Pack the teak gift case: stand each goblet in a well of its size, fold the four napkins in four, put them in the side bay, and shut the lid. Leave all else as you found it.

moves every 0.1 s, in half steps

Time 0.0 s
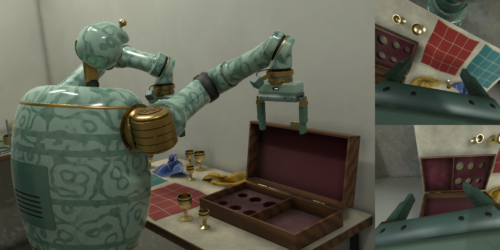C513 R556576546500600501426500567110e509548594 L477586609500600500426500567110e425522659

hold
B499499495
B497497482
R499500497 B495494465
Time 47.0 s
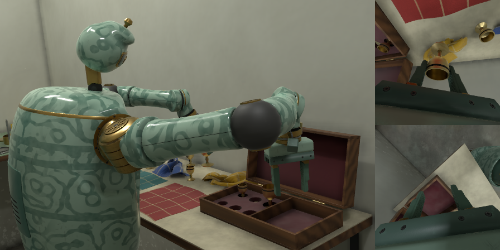C513 R554608518501600500401501487060e525548452 L510615647542590507486499599046e422560678

L507498416500522500500e542490488
L508498419499520502500
L507498416500522500500
L505498415500522500500
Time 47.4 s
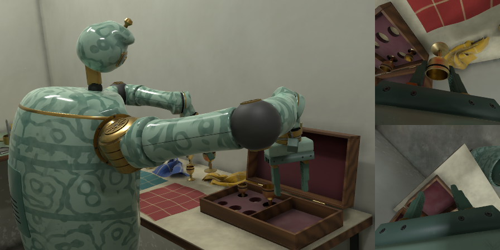C513 R554608518501600500401501487060e525548452 L511615630542591500501499600046e431559676

L508498414498522499500
L511498416498520499500
L517498419500518500500
L524498422500516500500
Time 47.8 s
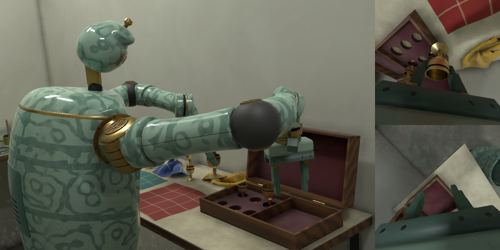C513 R553608518501600500401501487060e525548452 L514615614542591494514500599046e442558670

L530498423500514500500
L533500422500512500500
L535500423500512500500
L536500426498512499500
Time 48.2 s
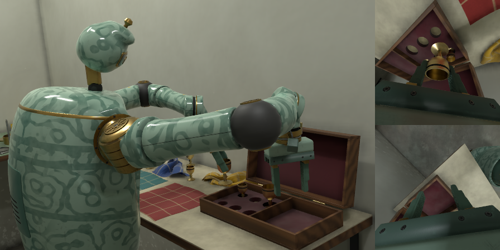C513 R554608518501600500401501487060e525548452 L522615596540591490525500597046e456558661

L535498423498512499500
L534500425499512497500
L534500425501512498500
L536502426500512500500
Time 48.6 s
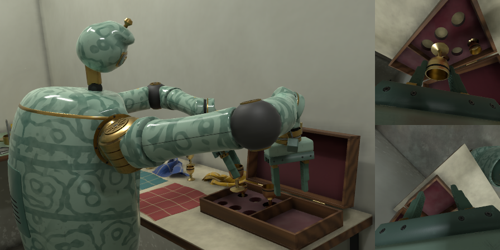C513 R554608518501600500401501487060e525548452 L529615582540591487532500595046e467559649

L533510431500512500500
L528524440499512497500
L517542462
L507550486
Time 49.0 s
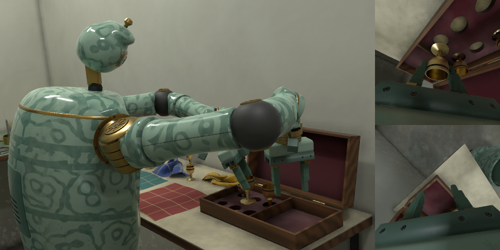C513 R554608518501600500401501487060e525548452 L535622569539591484539500592046e474564639

L500542500500500500500
L496528503
hold
L499502502
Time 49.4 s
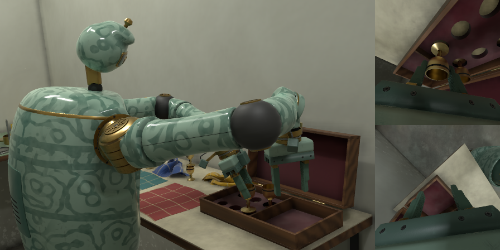C513 R554608518501600500401501487060e525548452 L535627569539591484539500592046e474568638

hold
hold
hold
L501502498
L501506498
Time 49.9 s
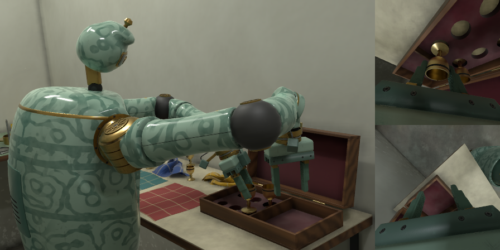C513 R554608518501600500401501487060e525548452 L535628569539591484539500592046e474569638

L501508498
L500506500
L500508500
L498508499
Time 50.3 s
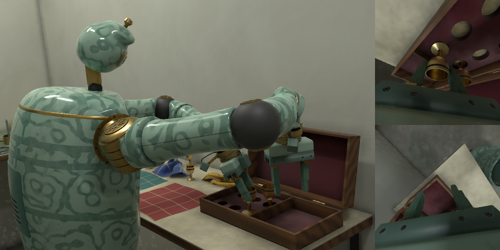C513 R554608518501600500401501487060e525548452 L536630569539591484539500592046e474570638

L498508499
L498508499
L498508499
L498508499
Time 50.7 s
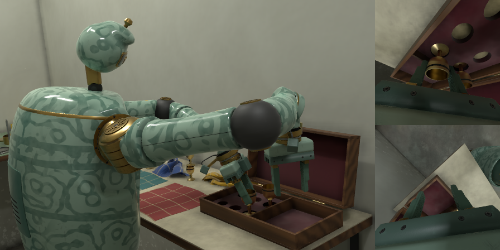C513 R554608518501600500401501487060e525548452 L535632569539591484539500592046e474571638

L500506500
L499506502
L497508501
L498508499
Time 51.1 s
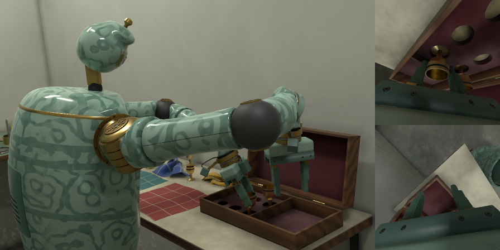C513 R554608518501600500401501487060e525548452 L535634569539591484539500592046e474573638

hold
hold
L498502499500500500517
hold
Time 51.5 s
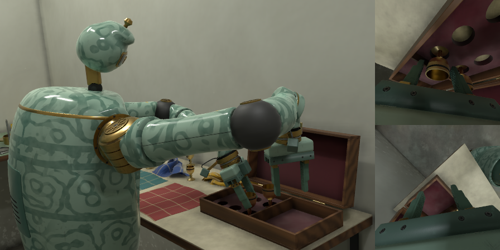C513 R554608518501600500401501487060e525548452 L535634569539591484539500592063e474573637

L500500500
hold
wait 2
L496492500
L492484503
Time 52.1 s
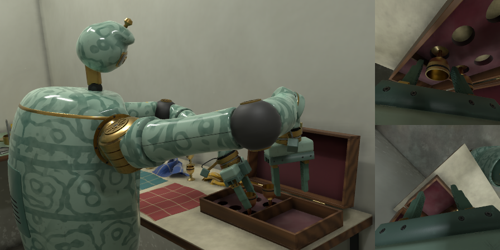C513 R554608518501600500401501487060e525548452 L535634569539591484539500592063e474573638

L486470506
L482458509
L477450515
L472450524
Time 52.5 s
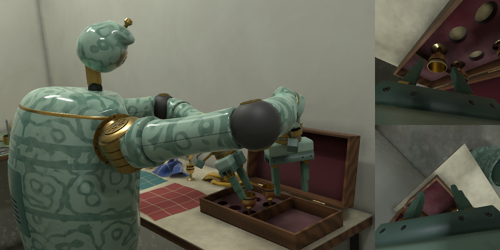C513 R554608518501600500401501487060e525548452 L532626571539590484539500592063e473567641

L469460538500494500500
L469474552500488500500
L469486561500484500500
L470494563499484502500
